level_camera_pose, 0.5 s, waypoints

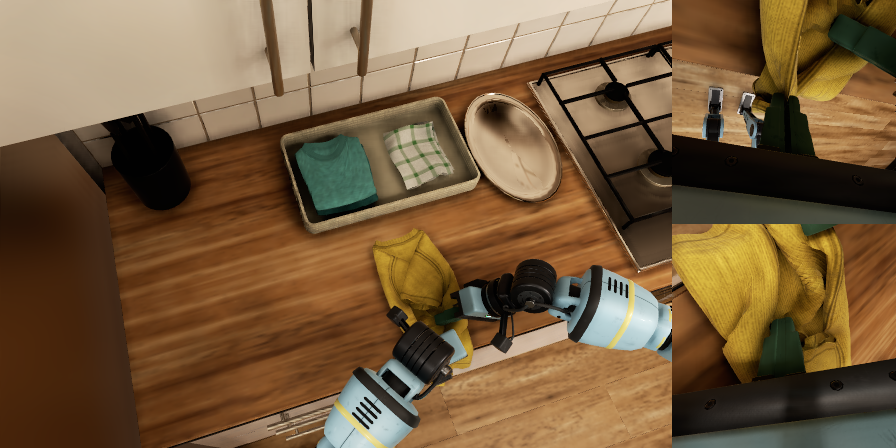R 216 1017 265, -61 79 -7, -79 -61 -8, 0. L 194 988 180, 28 95 12, 87 -30 38, 2. Base. Camera 1944, 0 91 42, 100 -1 0
R554754316439579493421439492000 L548747295528595512587470538002 B500500500

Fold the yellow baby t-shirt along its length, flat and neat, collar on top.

R554755316439579493421439492000 L547751295523597509590475536000
